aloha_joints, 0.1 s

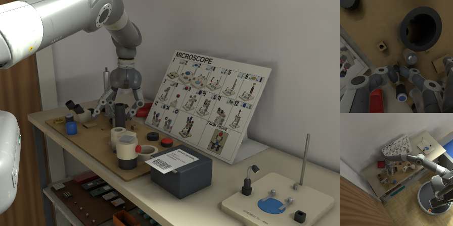R joints -42 72 31 47 -51 81 -123, 482 610 50, -6 2 -100, -96 26 6, 9, tips 0 -17 176, 30 106 171, 0 16 178, -30 105 171. Torso joints 730. Base. Camera 225 -547 473, 33 88 -34, 94 -35 1
[-0.740, 1.251, 0.533, 0.817, -0.888, 1.406, -2.151, 0.06, 0.000, -0.017, 0.176, 0.030, 0.106, 0.171, 0.000, 0.016, 0.178, -0.030, 0.105, 0.171, 0.730, 0.000, 0.000, 0.000]

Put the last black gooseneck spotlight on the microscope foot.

[-0.740, 1.219, 0.532, 0.819, -0.887, 1.440, -2.166, 0.00, 0.000, -0.003, 0.170, 0.030, 0.098, 0.175, 0.000, -0.006, 0.168, -0.030, 0.099, 0.175, 0.730, 0.000, 0.000, 0.000]
